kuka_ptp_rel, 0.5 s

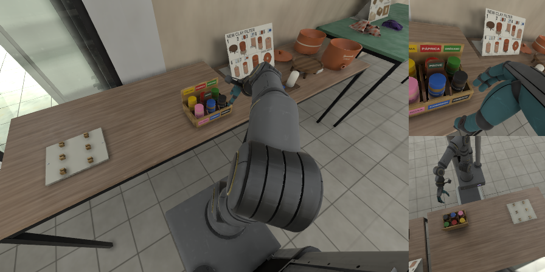R joints 37 -16 -9 122 25 38 -5, 373 -219 192, 29 28 -92, 66 -75 -2, 56, tips 13 5 104, 18 73 105, 4 73 105. Torso joints 430. Base. Camera 3 121 594, 52 -30 -80, -50 -86 0

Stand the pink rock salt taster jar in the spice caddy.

PTP_REL {A1 0.00, A2 0.17, A3 -0.06, A4 -0.19, A5 0.06, A6 0.05, A7 -0.09}
GRIP(55.6)
